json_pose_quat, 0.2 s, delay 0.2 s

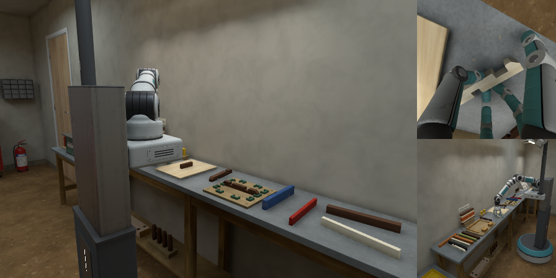R 398 567 21, 0 0 -100, 40 92 0, 22, tips 0 -20 146, 89 -29 145, 11 15 146, -11 15 146, -89 -29 145. Base. Camera -332 -851 484, 62 76 -19, 77 -63 1
{"arm": {"position": [0.398, 0.567, 0.021], "rotation": [0.001, 0.203, 0.979, -0.001], "gripper": 0.022, "thumb": [0.000, -0.020, 0.146], "index": [0.089, -0.029, 0.145], "middle": [0.011, 0.015, 0.146], "ring": [-0.011, 0.015, 0.146], "little": [-0.089, -0.029, 0.145]}, "base": [0.000, 0.000, 0.000]}

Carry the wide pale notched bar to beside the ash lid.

{"arm": {"position": [0.398, 0.568, 0.025], "gripper": 0.026, "thumb": [0.000, -0.021, 0.146], "index": [0.089, -0.029, 0.146], "middle": [0.012, 0.017, 0.147], "ring": [-0.014, 0.016, 0.146]}}
